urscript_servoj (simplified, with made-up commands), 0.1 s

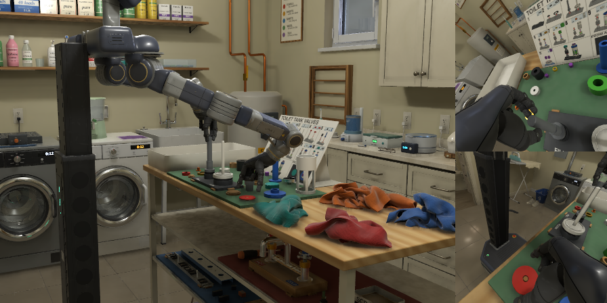R joints 43 67 -97 42 108 -102 -102, 419 -316 62, -40 -14 -91, -33 94 0, 54, tips 15 -2 125, 15 91 128, 6 44 74, -9 40 66, -21 39 59. L joints 11 81 -95 102 50 -110 126, 442 43 196, 0 0 -100, -78 -62 0, 26, tips 15 -26 125, 23 -67 126, 6 -67 125, -10 -41 66, -22 -39 60. Torso joints 704. Base. Camera -468 -1840 451, 46 87 -15, 88 -47 0
right: servoj([0.7586, 1.1766, -1.6963, 0.7268, 1.8864, -1.7782, -1.7809])
right: rq_move(111)
right: set_thumb([0.015, -0.002, 0.125])
right: set_index([0.015, 0.091, 0.128])
right: set_middle([0.006, 0.044, 0.074])
right: set_ring([-0.009, 0.040, 0.066])
right: set_little([-0.021, 0.039, 0.059])
left: servoj([0.1899, 1.4050, -1.6635, 1.7772, 0.8712, -1.9152, 2.1951])
left: rq_move(187)
left: set_thumb([0.015, -0.026, 0.125])
left: set_index([0.023, -0.067, 0.126])
left: set_middle([0.006, -0.067, 0.125])
left: set_ring([-0.010, -0.041, 0.066])
left: set_little([-0.022, -0.039, 0.060])
set_torso([0.704])
set_base([0.000, 0.000, 0.0000])

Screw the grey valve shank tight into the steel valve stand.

right: servoj([0.7604, 1.1774, -1.6961, 0.7322, 1.8867, -1.7778, -1.7768])
right: rq_move(109)
right: set_index([0.015, 0.095, 0.126])
left: servoj([0.1611, 1.4238, -1.6690, 1.7432, 0.9236, -1.9456, 2.2731])
left: set_thumb([0.014, -0.026, 0.125])
left: set_ring([-0.010, -0.040, 0.066])
left: set_little([-0.021, -0.039, 0.059])
